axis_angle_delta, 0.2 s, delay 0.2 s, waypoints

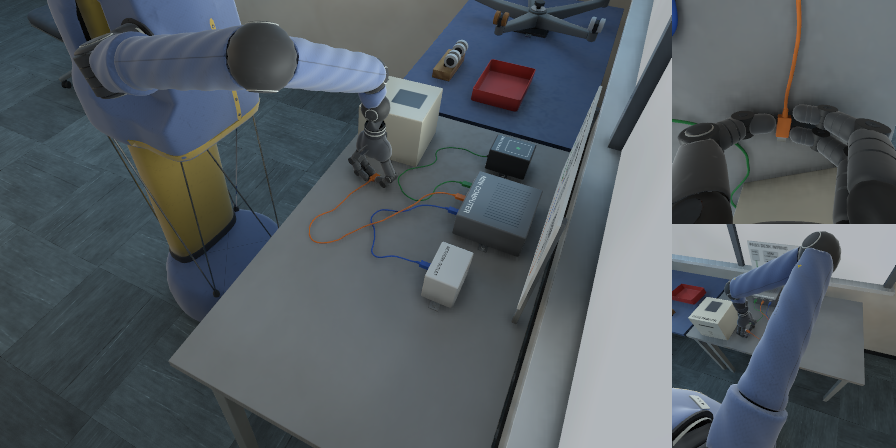R 618 143 2, -1 5 -100, -99 14 2, 18, tips 0 -21 158, 15 20 159, -15 18 160. Base. Camera 1153 -809 976, -39 55 -73, 82 57 -1

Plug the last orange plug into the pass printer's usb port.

position: 0.0 -0.1 -0.5; rotation: 0.47 0.68 0.57 0.2; gripper: 1.2; thumb: 0.0 0.2 0.1; index: 0.0 -0.3 0.1; middle: 0.0 -0.4 0.0
base: 0.0 0.0 0.0
